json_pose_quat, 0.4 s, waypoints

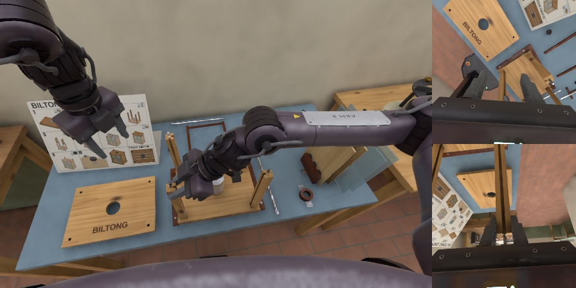R 336 92 261, -6 70 -71, -100 -9 0, 24. L 415 220 372, 0 0 -100, 82 -57 -1, 59. Base. Head -4 54. Camera 128 -4 743, 58 -4 -81, -7 -100 0
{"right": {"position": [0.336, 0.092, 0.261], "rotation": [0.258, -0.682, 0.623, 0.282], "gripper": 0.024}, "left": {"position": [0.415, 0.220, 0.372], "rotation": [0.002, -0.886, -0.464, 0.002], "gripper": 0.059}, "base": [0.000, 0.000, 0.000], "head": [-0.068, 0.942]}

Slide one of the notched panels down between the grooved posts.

{"right": {"position": [0.336, 0.092, 0.260], "rotation": [0.256, -0.683, 0.625, 0.281], "gripper": 0.036}, "left": {"rotation": [0.003, -0.886, -0.464, 0.002]}}
